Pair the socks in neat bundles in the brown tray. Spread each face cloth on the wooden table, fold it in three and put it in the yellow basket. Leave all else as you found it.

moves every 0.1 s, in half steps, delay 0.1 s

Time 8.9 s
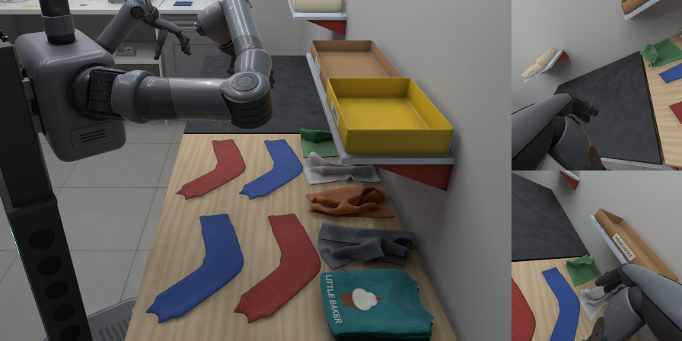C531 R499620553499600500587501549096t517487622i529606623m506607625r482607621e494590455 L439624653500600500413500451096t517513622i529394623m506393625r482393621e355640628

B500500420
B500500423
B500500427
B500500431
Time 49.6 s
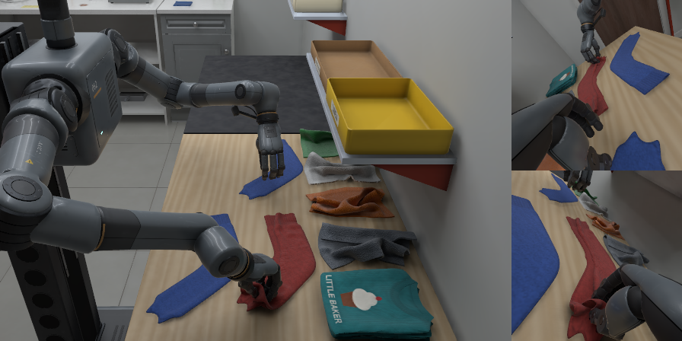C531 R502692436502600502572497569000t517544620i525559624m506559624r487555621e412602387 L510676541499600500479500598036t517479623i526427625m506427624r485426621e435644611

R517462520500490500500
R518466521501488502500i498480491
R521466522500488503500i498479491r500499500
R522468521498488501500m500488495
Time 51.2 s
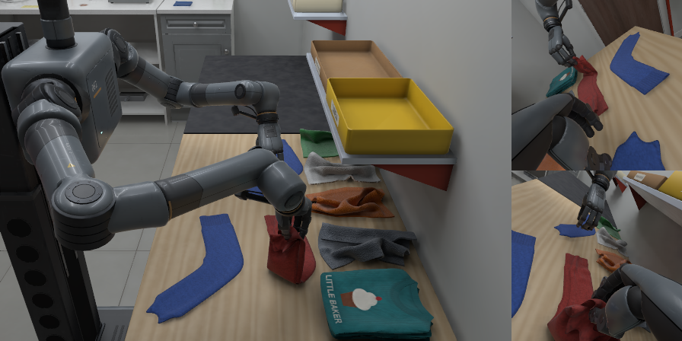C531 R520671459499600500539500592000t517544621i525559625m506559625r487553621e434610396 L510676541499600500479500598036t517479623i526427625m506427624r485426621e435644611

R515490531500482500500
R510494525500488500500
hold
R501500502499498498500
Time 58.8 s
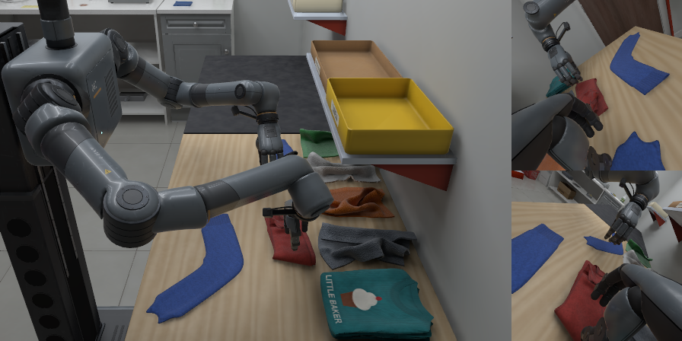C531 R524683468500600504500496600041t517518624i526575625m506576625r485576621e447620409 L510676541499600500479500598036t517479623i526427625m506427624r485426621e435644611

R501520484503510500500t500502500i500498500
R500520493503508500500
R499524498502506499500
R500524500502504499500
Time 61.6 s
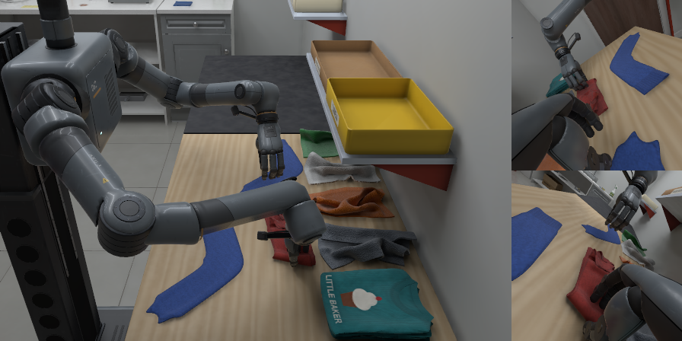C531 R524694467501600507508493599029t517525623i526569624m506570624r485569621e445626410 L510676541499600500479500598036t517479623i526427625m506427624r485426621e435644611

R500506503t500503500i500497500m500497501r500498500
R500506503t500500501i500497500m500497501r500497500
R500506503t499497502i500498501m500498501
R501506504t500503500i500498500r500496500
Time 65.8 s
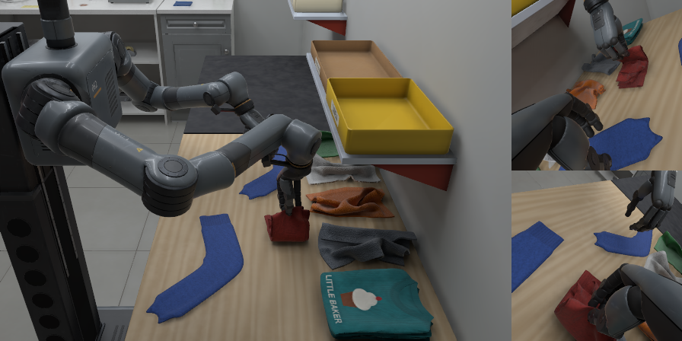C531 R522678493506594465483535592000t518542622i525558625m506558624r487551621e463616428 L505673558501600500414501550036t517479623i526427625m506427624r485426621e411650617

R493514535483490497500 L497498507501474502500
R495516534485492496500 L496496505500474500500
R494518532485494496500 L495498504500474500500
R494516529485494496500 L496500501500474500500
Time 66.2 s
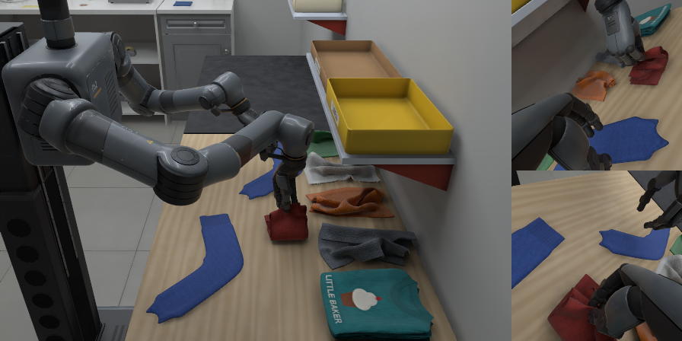C531 R521681500510589455478546586000t518541622i524558625m506557624r487551621e466616436 L504672559500600500405500532036t517479623i526427625m506427624r485426621e410653615

R494520529486492495500 L496500501502474499500
R494524526486494495500 L494500499502476499500
R495524524489496495500 L496500498500478500500
R496520518492496499500 L497500500500484500500
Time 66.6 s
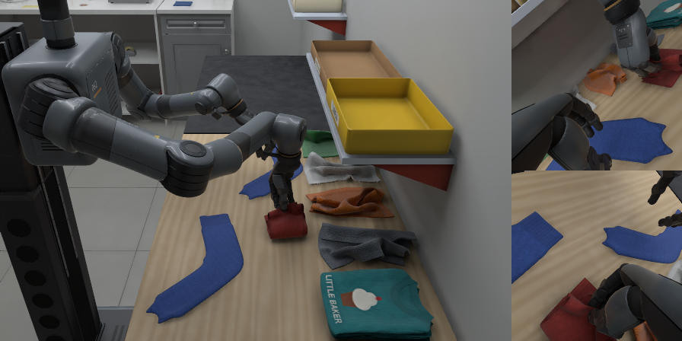C531 R520685505515584447477555580000t517541622i524558625m506557624r487551621e468617442 L503672559500600500401501517036t517479623i526427625m506427624r485426621e409655612

R497512510494496499500 L497500500500490500500
R499504506
hold
hold
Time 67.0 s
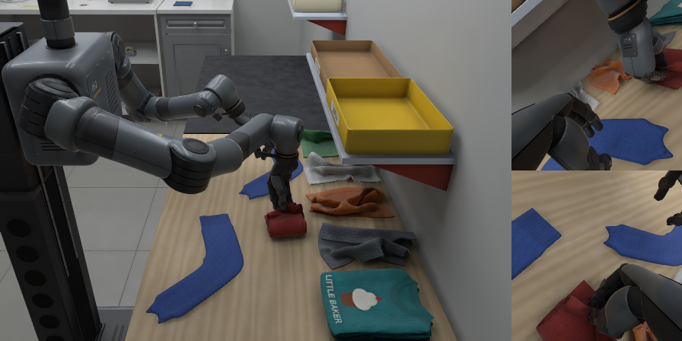C531 R520688507517582445475557578000t517541622i524558625m506557624r487551621e469617446 L503672559500600500401500510036t517479623i526427625m506427624r485426621e409656611

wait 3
R498500501500502500500
R498502504500504500500
R497502507500504500500
R497502510502504499500
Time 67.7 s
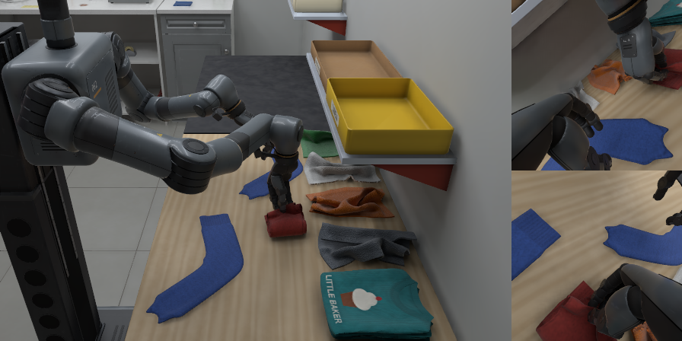C531 R520688507516582445477557579000t517541622i524558625m506557624r487551621e469618447 L503672559500600500401500510036t517479623i526427625m506427624r485426621e409656611

R497500510502504499500
R497500510t505532483
R497500507503502500500t503524489i499483493m500491496r500502500
R498500504t501507497i499493497m500497498r500505500
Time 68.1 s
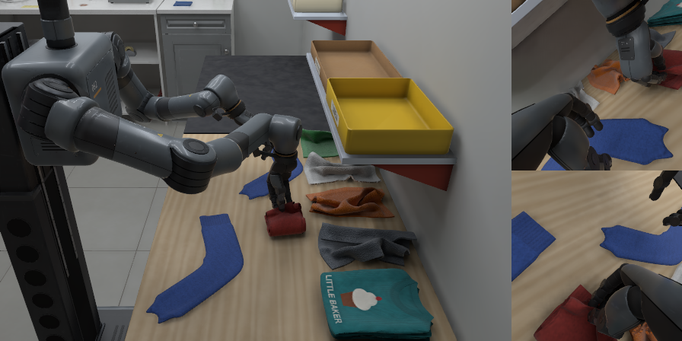C531 R519688509515582445479557580000t517541622i524558625m506557624r487551621e469618447 L503672559500600500401500510036t517479623i526427625m506427624r485426621e409656611

R500500503506502501500t499491501i500503500m500504500r499508499
R500498503508502501500t499493501i500501500m500502500r499506500
R500498503510502503500t500487501i501507500m500507500r499509500
R499498506510500503500t500494501i500503500m500503500r500504500
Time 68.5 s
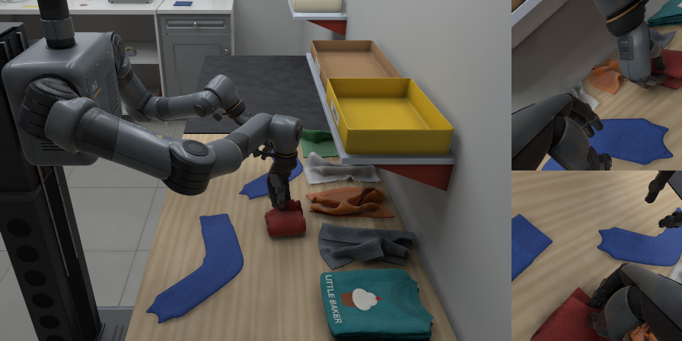C531 R519688510513585448479553582007t517536623i525559625m506560624r486558621e468619446 L503672560500600500401500510036t517479623i526427625m506427624r485426621e409656611

R500498507510502503500t500492500i501507500m500507500r499508500
R499496508511502502500t500498500i500503500m500502500r500503500
R498496511514502502500t500494500i501507500m500506500r499507500
R497494510515502504500t500498500i500502500m500502500r500502500
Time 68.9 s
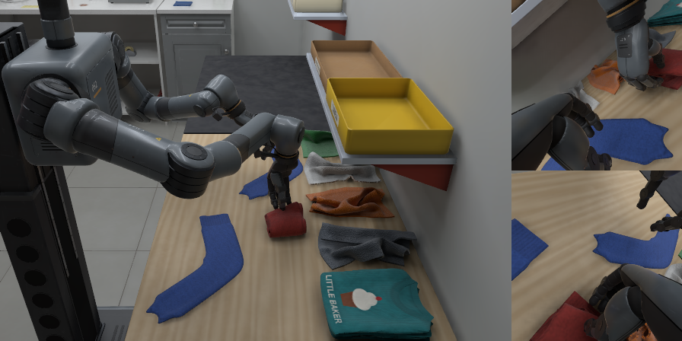C531 R518687512511589456479545587022t517527623i525566625m506566624r486566621e467620444 L503672560500600500401500510036t517479623i526427625m506427624r485426621e409656611

R499492508516504505500t500494500i501506500m500506500r499506500
R499488506518504504500
R498480501518506504500m500504500
R496472495518506504500
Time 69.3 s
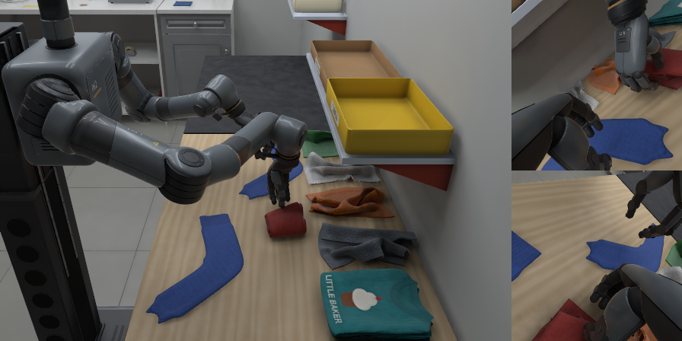C531 R518686514507594466480535592032t517523623i526571625m506571624r485571621e466621442 L503672559500600500401500510036t517479623i526427625m506427624r485426621e409656611

R497462492520508503500
R497458490520510503500e489492461
R496464488517512503500
R495472486514512502500
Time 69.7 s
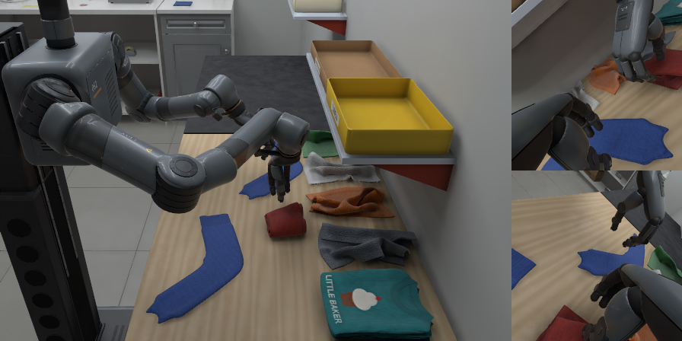C531 R517678513503598480486520597035t517521623i526572625m506573624r485573621e463620432 L503672559500600500401500510036t517479623i526427625m506427624r485426621e409656611

R491480474514514502500
R489482461514518502500
R483484446513522501500
R480486438512522499500
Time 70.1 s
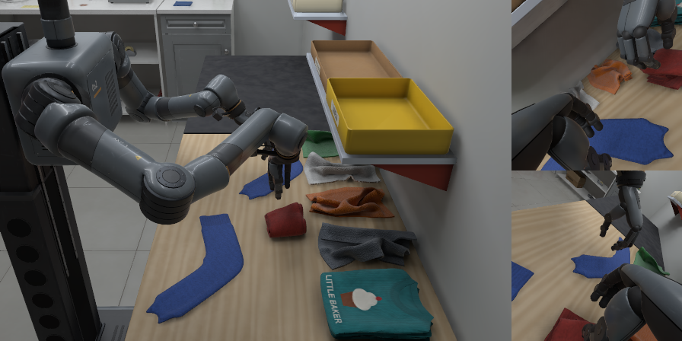C531 R516674508500599489496511599035t517521623i526572625m506573624r485573621e459621425 L503672560500600500401500510036t517479623i526427625m506427624r485426621e409656611

R477488430510522500500
R476490426510524500500
R476492426507524500500
R475494429506524501500
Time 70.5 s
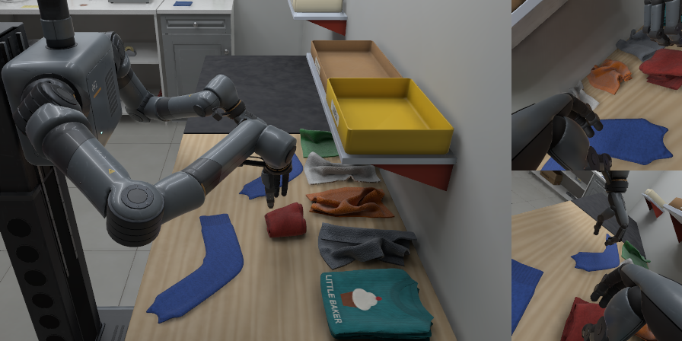C531 R510671492500600498516502599035t517521623i526572625m506573624r485573621e443620406 L503672559500600500401500510036t517479623i526427625m506427624r485426621e409656611

R475498434503522500500
R475500439503520500500e445470456
R476500443500520500500
R474500444500520500500
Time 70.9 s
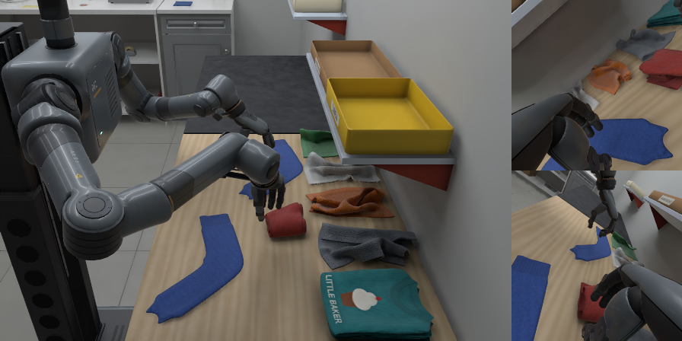C531 R506670480500600500530499595035t517521623i526572625m506573624r485573621e434616398 L503672559500600500401500510036t517479623i526427625m506427624r485426621e409656611

R473500446500518500500
R472500444500518500500
R471500447498518501500
R470502445500518503500t500501500i500498500m500498500r500499500
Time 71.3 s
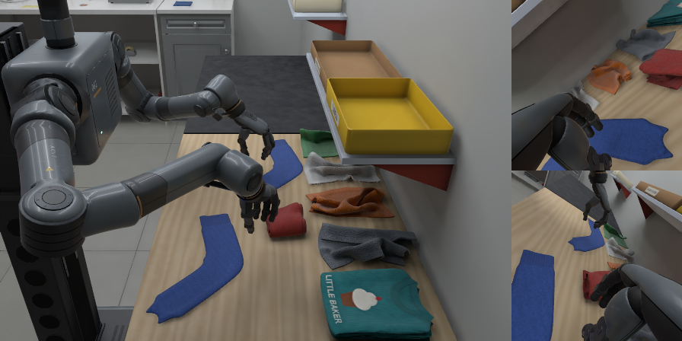C531 R499670466501600500545499589035t517521623i526572625m506573624r485573621e419606389 L503672559500600500401500510036t517479623i526427625m506427624r485426621e409656611

R468502446501518502500t500506500m500499500
R470500448500518500500t500502500m500498500r500498500
R475500459500514500500t501506499i500498500
R482500471500510500500t500498500i500500501
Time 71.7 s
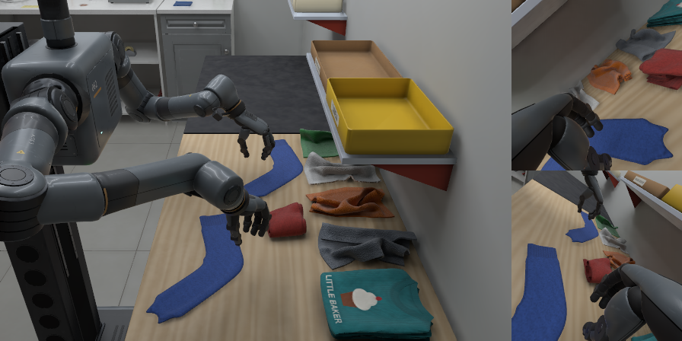C531 R494670456500600500555500583030t517525623i526571625m506572624r485572621e411596387 L503672559500600500401500510036t517479623i526427625m506427624r485426621e409656611

R491500484i500501500
Ri500501500
R500500500
hold
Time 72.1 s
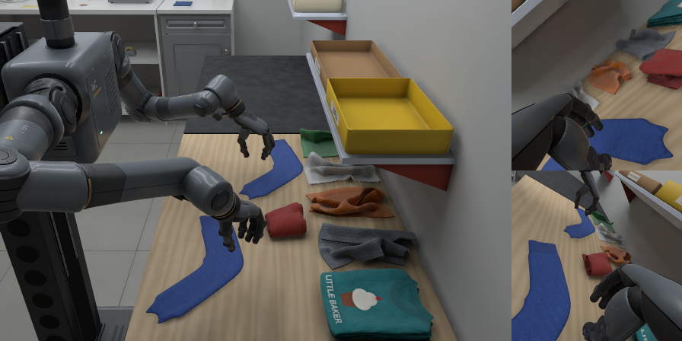C531 R491670452500600500559500581031t517523623i526571625m506571624r485571621e408590387 L503672559500600500401500510036t517479623i526427625m506427624r485426621e409656611

hold
R500500500 L503500493500506500500
L505500484500514500500
L510500473501522502500
L511500465501528502500
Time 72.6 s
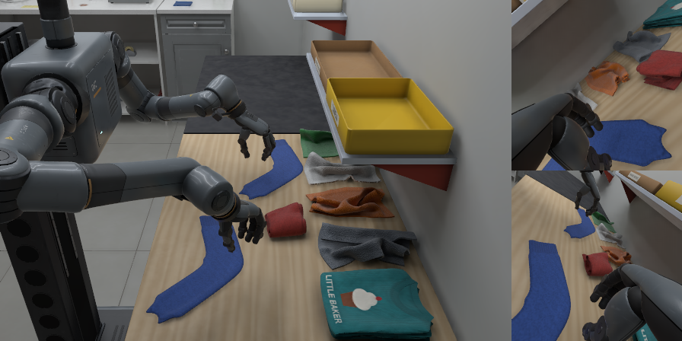C531 R491670452500600500559500581032t517523623i526571625m506571624r485571621e408590387 L504672557500600500401500517036t517479623i526427625m506427624r485426621e412655611

L513500461500530500500
L513500461498530501500t500502500i500498500m500498500r500498500
L513500461498530501500
L512500459501528502500
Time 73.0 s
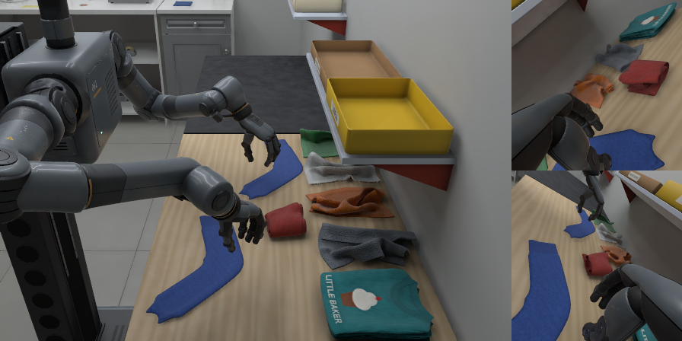C531 R491670452500600500559500581032t517523623i526571625m506571624r485571621e408590387 L507672549499600500408499538038t517480623i526426625m506426624r485426621e418653610

L512500459501528502500
L512500459500528500500
L512502459498528501500
L512502459500528503500
